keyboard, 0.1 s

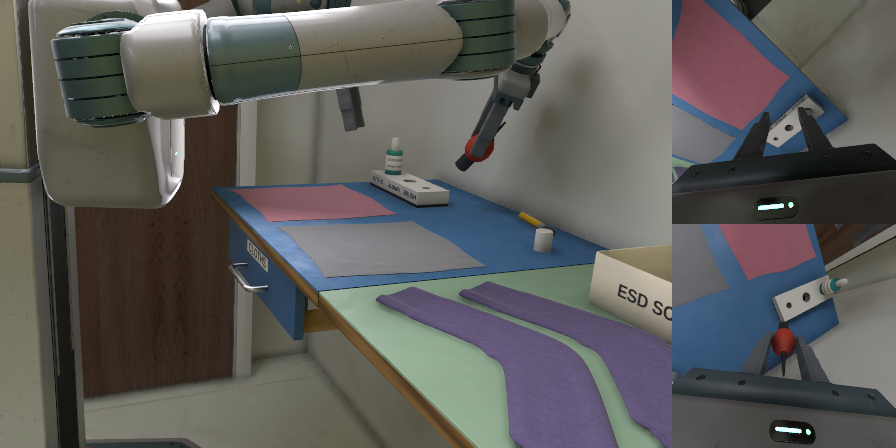R 275 179 1255, -21 87 44, 18 -41 89, 43. L 48 179 1423, 25 97 -8, 29 0 96, 52. Base. Camera 1139, 1 27 96, 100 -6 0

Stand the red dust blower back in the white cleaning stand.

R> a13 r2 w14 k1 q7 l5 x2
